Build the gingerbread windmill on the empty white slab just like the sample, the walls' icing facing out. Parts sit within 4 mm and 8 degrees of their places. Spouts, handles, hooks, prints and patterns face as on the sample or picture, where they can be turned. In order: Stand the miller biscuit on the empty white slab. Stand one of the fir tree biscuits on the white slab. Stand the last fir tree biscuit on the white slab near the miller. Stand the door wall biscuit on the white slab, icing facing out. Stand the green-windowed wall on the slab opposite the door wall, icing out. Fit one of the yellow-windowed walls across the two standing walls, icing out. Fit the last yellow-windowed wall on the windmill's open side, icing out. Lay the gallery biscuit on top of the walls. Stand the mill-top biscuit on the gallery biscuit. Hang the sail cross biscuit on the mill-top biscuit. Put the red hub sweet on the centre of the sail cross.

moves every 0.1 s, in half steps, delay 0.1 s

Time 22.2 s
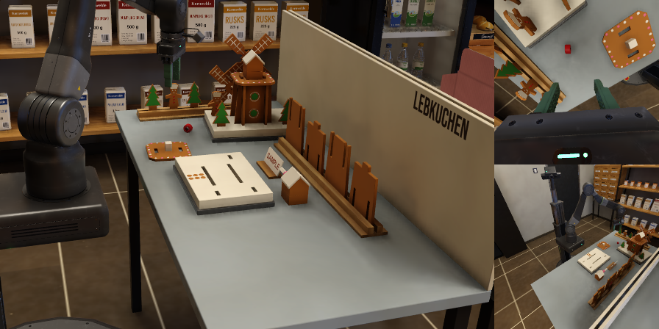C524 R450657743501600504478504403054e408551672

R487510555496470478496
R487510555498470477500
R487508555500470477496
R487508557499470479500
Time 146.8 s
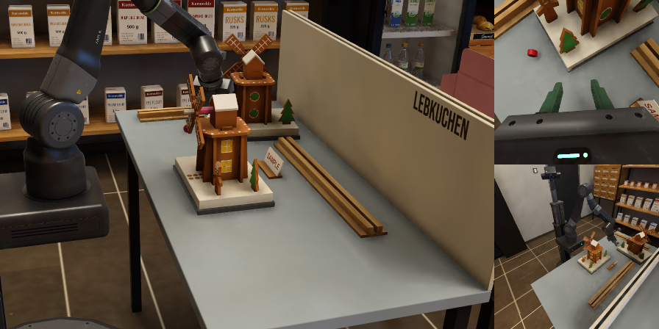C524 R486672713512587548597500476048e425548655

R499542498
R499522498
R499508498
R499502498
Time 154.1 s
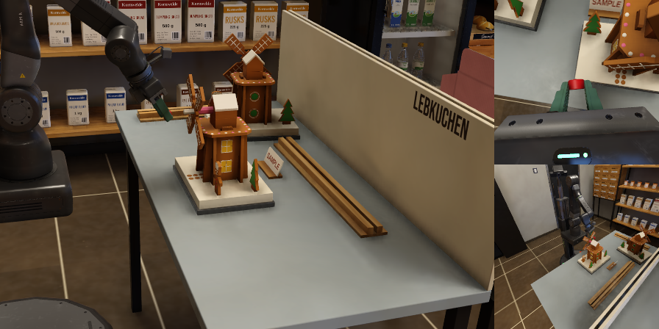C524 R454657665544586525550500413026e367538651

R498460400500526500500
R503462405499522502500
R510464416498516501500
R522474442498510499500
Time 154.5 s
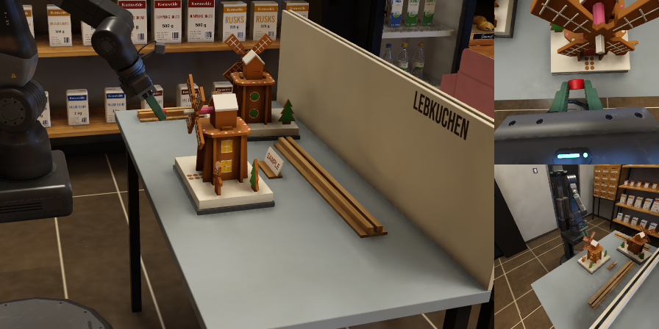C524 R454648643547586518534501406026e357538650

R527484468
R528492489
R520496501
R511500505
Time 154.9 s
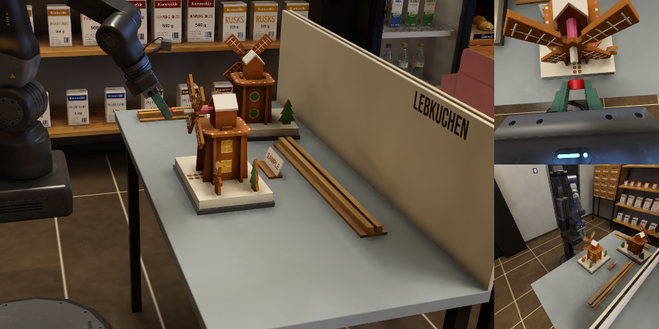C524 R459645637548587516531500405026e360538650

hold
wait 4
R501500502
hold
hold
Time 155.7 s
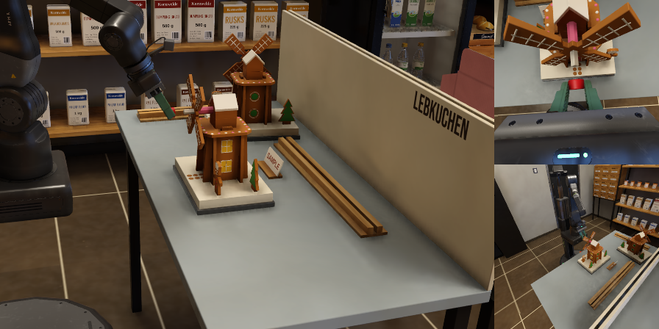C524 R460645638548586516531500405026e361538650

hold
R514498504498502499500
R527498507
R525500509
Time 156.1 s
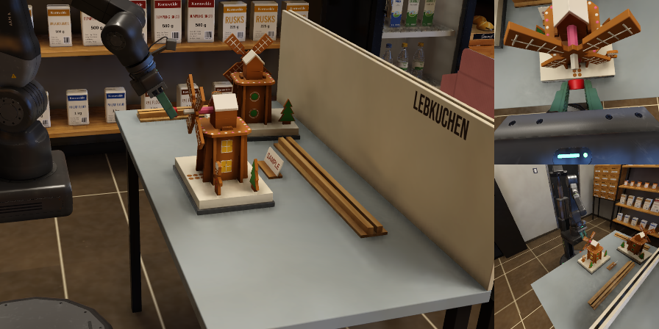C524 R463645638548587515530499405026e363538650

R517500507
R511498505
R510498503
R510500503
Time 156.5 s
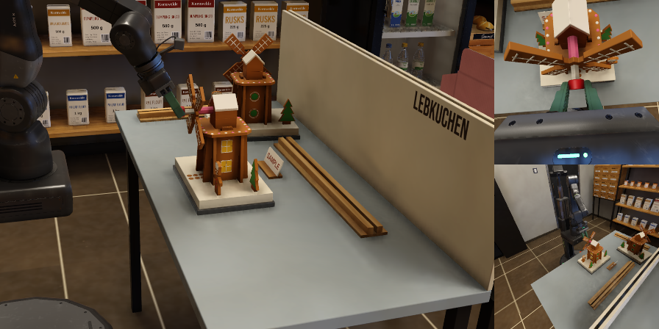C524 R466645639548586515530499405026e366538650

R509500505
R509500505
R509500505
hold
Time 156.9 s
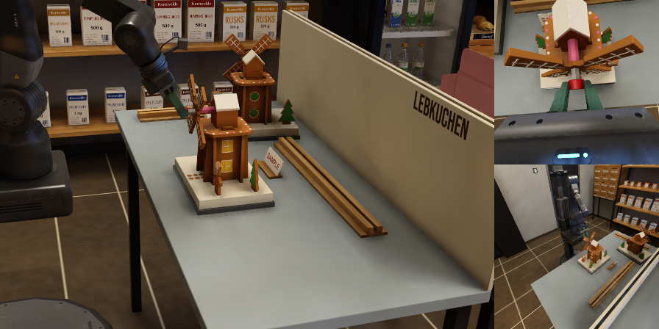C524 R468645640548587515530499405026e368538650

hold
hold
R507498504
R513498506
R517500507
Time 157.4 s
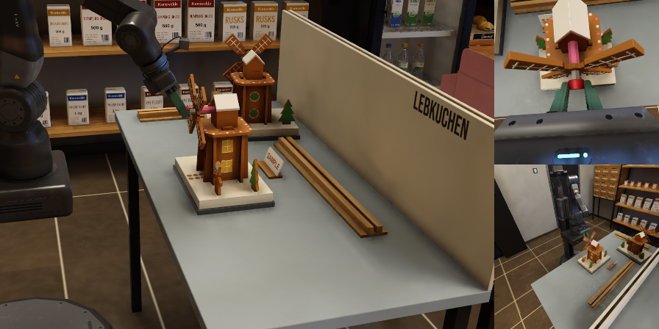C524 R469645640548587515530499405026e369538650

R515500506
hold
hold
R500500500
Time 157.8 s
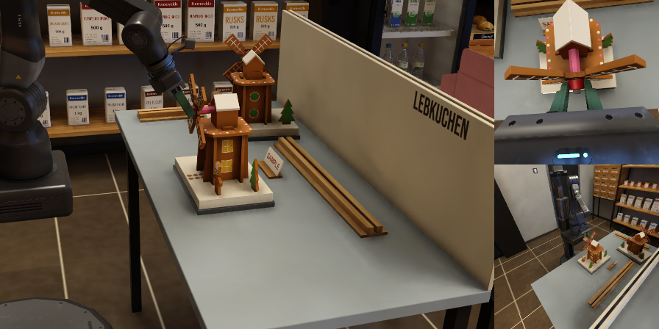C524 R472645641548587515530499405026e371539650

hold
hold
R496498499
R492498498499500502520
hold
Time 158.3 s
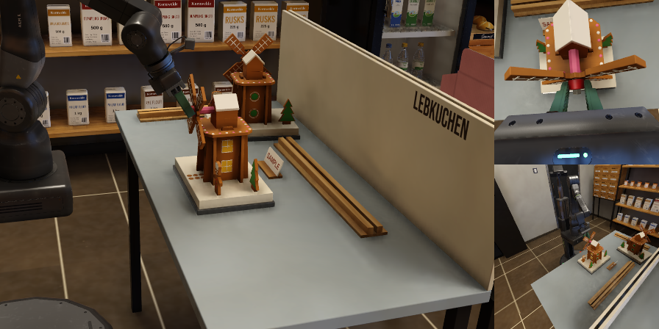C524 R472645641548587515530499405026e371539650

hold
hold
hold
hold
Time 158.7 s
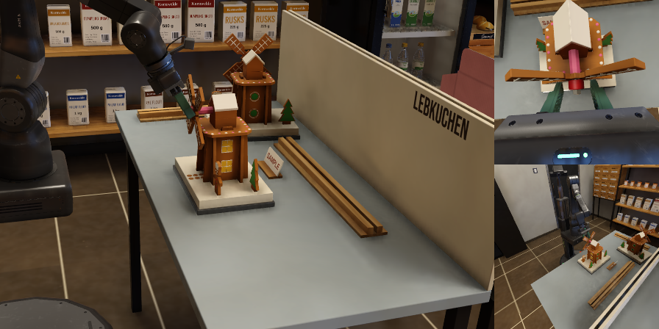C524 R471645641547587515531499405046e371539650

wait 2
R490486497
R483470495
R475452493
R473438493
R471430492
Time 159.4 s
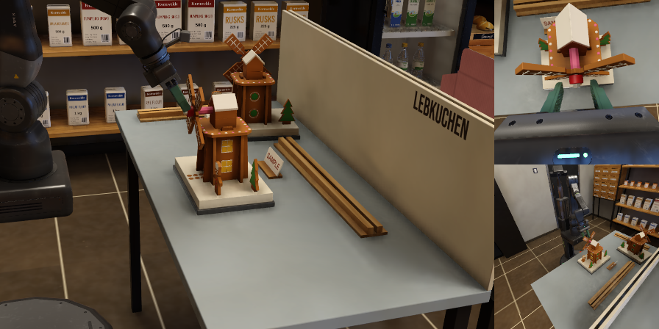C524 R468639640547587514530499405046e363538650

R471430492
R475436493
R479446494
R486462496
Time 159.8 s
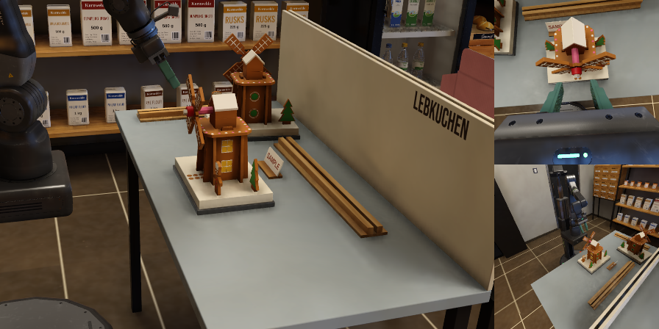C524 R462624638547587514530499405046e350539651

R492480498
R498490499
hold
hold
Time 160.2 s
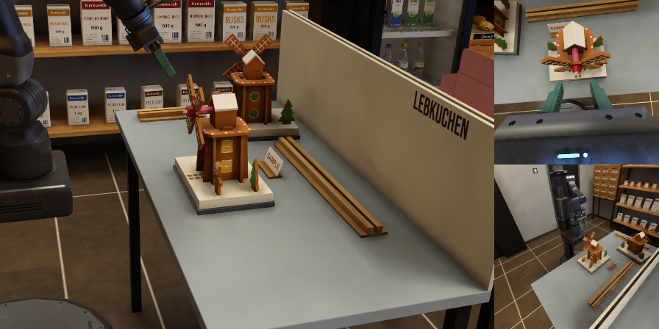C524 R460618638547587515530499405046e346540651

hold
hold
hold
hold
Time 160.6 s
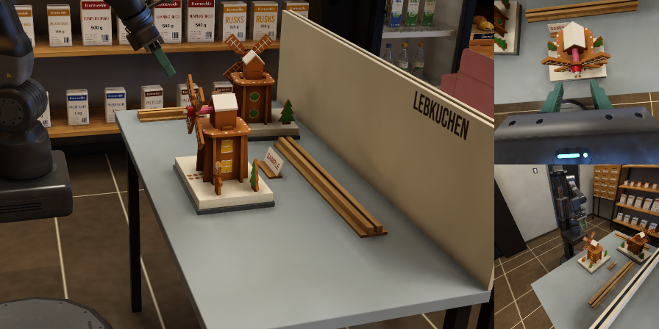C524 R460618638547587515531499405046e346540651

hold
hold
hold
hold
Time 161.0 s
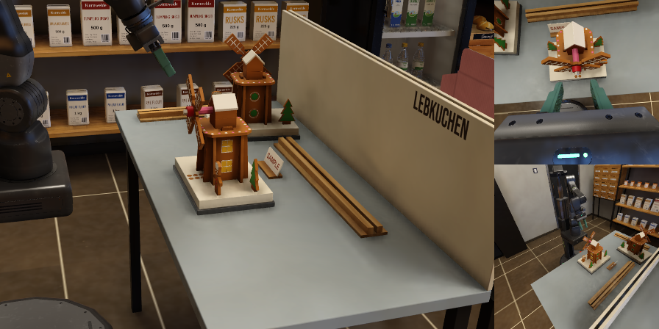C524 R460618638547587515531499405046e346540651

done
